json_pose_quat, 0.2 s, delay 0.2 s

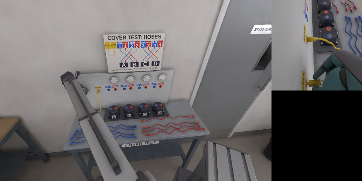R 763 -482 1081, 56 -40 -73, -82 -14 -55, 0, tips 7 38 120, 17 62 122, 7 34 76, -7 29 70, -18 28 66. Base. Head -64 35. Camera -8 90 1696, 35 -74 -58, -90 -43 0
{"arm": {"position": [0.763, -0.482, 1.081], "rotation": [0.058, -0.664, 0.652, -0.363], "gripper": 0.000, "thumb": [0.007, 0.038, 0.120], "index": [0.017, 0.062, 0.122], "middle": [0.007, 0.034, 0.076], "ring": [-0.007, 0.029, 0.070], "little": [-0.018, 0.028, 0.066]}, "base": [0.000, 0.000, 0.000], "head": [-1.123, 0.615]}

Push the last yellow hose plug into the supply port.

{"arm": {"position": [0.746, -0.482, 1.103], "gripper": 0.009, "thumb": [0.015, 0.028, 0.122], "index": [0.016, 0.068, 0.123], "middle": [0.006, 0.036, 0.085], "ring": [-0.008, 0.031, 0.077], "little": [-0.018, 0.030, 0.068]}}
